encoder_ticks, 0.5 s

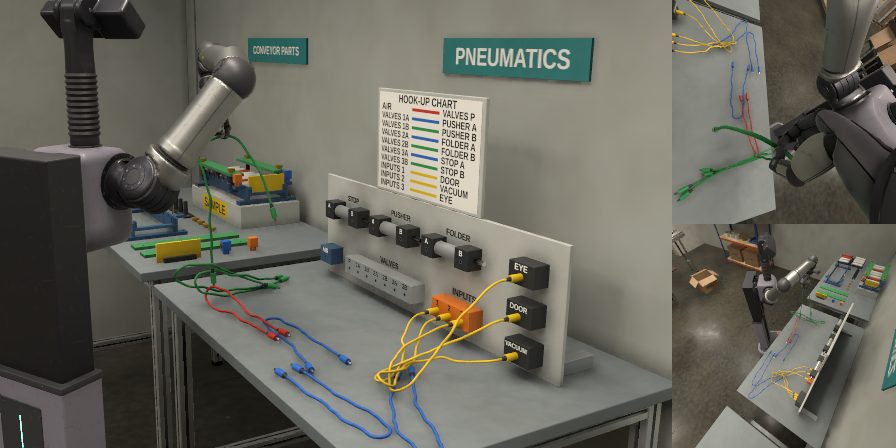R joints 151 31 59 96 143 115 40, 375 -123 1262, 35 -10 -93, -90 -30 -31, 0, tips 14 31 91, 16 44 93, 5 38 53, -8 36 47. Torso joints 825. Base. Camera -1099 -1292 1488, 84 49 -23, 51 -86 1
3770,2396,2723,3135,3675,3361,2504,0,14,31,91,16,44,93,5,38,53,-8,36,47,825,0,0,2048

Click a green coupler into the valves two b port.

3717,2283,2765,3056,3660,3344,2433,0,19,55,73,22,21,71,5,38,53,-8,37,47,825,0,0,2048
